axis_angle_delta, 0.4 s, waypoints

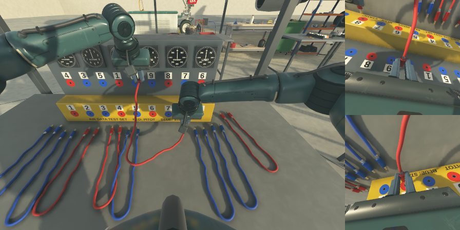R 539 -54 57, 42 -1 -91, 1 100 0, 14. L 593 130 226, 43 -1 -90, 1 100 0, 14. Base. Head 0 40. Camera 115 0 443, 77 0 -64, 0 -100 0

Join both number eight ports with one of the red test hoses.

right position: 1.5 0.0 0.1; rotation: 0.04 -1.00 0.00 0.5; gripper: 0.0
left position: 0.0 0.0 0.0; rotation: -0.05 1.00 -0.06 0.1; gripper: 0.0
base: 0.0 0.0 0.0
head: -0.1 0.0
